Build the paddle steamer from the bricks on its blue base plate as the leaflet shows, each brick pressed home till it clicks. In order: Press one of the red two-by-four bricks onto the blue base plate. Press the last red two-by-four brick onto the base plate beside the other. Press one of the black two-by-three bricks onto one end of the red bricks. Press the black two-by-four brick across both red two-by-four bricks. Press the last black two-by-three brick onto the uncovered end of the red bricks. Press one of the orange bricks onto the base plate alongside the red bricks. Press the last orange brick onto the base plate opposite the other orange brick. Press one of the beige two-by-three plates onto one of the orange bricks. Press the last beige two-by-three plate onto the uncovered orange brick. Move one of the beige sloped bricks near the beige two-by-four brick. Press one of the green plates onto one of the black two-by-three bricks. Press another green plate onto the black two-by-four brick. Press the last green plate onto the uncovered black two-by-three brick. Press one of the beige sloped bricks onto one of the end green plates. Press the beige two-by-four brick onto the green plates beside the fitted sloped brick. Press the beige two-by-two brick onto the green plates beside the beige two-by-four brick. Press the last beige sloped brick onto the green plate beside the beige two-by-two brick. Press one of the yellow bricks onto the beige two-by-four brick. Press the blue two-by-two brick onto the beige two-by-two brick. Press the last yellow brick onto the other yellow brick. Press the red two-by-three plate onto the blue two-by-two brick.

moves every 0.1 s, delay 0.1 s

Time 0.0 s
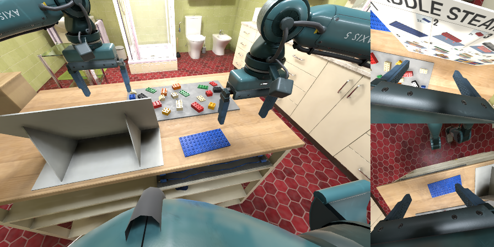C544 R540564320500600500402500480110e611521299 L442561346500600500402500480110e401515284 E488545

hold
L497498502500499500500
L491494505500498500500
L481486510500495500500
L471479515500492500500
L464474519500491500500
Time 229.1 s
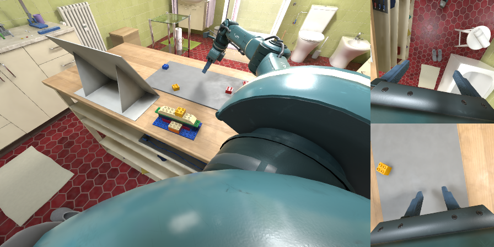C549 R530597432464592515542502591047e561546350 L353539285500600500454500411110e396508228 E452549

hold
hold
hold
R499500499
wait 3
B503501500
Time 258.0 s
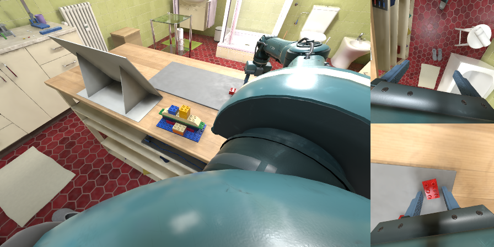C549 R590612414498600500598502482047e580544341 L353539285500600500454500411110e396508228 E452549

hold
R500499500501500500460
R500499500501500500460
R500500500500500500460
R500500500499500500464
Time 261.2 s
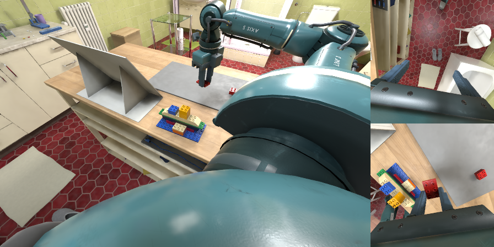C549 R520579370500600501572499569031e586535337 L353539285500600500454500411110e396508228 E452549

R454500471500485500500e465518522
R455502471500485500500e463517520
R458506473500487500500e463516517
R463511476500489500500e467516513
R476513485500492500500e478511507
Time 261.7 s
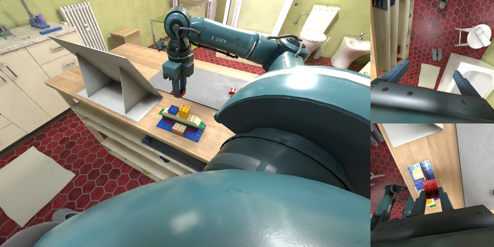C549 R496580355500600501551500586031e568545348 L353539285500600500454500411110e396508228 E452549

R487512492500495500500e491507503
R496508497e497501501
R499503499500499500500
hold
hold
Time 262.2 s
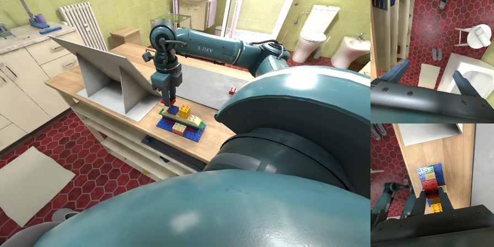C549 R489584351500600501544499590031e561548350 L353539285500600500454500411110e396508228 E452549

R502505499
R505509498499500501500
R506511498
R506509498
R504507499
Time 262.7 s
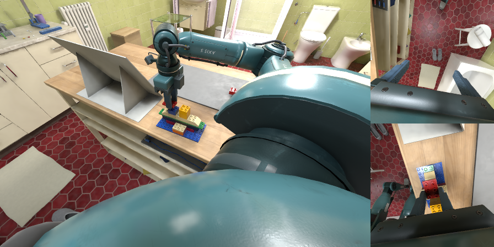C549 R490587351499600500543500590031e564548349 L353539285500600500454500411110e396508228 E452549

R502504500
hold
R501501500
R501501499
R500502499
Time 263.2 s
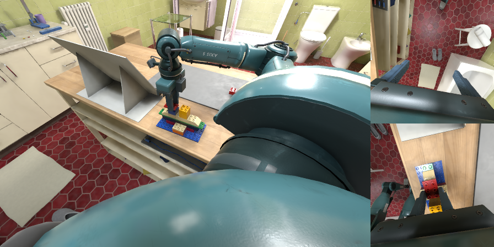C549 R491589350499600500544500590031e566548348 L353539285500600500454500411110e396508228 E452549

R500501499
R500502498
R501502499
R501503500
R501505500
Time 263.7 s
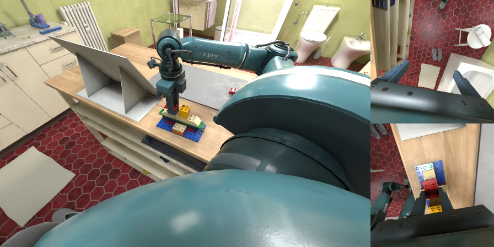C549 R492590350499600500543500590031e566548348 L353539285500600500454500411110e396508228 E452549

R501507500500500499500
R502509500
R502509500499500499500
R502509500
R502510500
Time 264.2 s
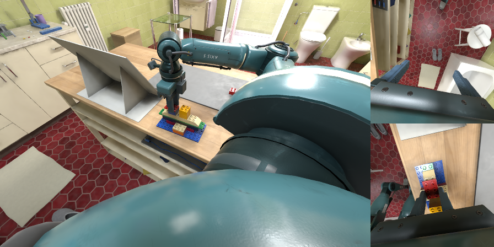C549 R492591350499600501543500590031e566548348 L353539285500600500454500411110e396508228 E452549

hold
hold
R500506500
R499502500
R499501501
R499500501500500500514
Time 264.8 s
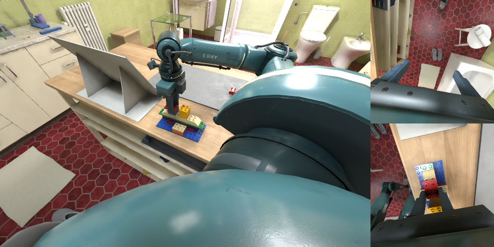C549 R491591350499600500543500590031e565548348 L353539285500600500454500411110e396508228 E452549

R499500500
hold
hold
R500499500
R500493500
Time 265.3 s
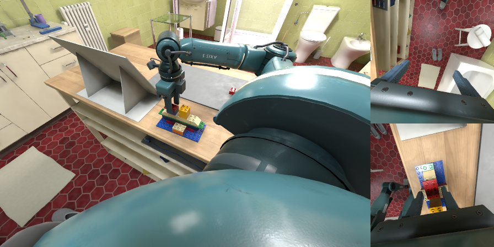C549 R491591350499600500543500590045e565548348 L353539285500600500454500411110e396508228 E452549

R500484500499500499500
R500470500
R500459501
R500455501
R500458500e490484505
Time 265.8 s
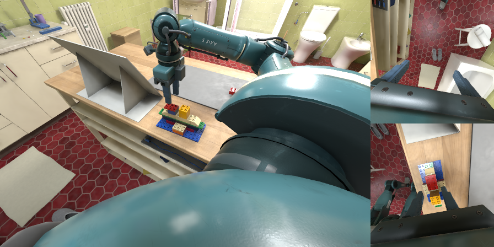C549 R491577350500600500543500590045e563546349 L353539285500600500454500411110e396508228 E452549

R501470499e495484503
R503482499e499490501
R503493499e501496500
Re500499500
hold
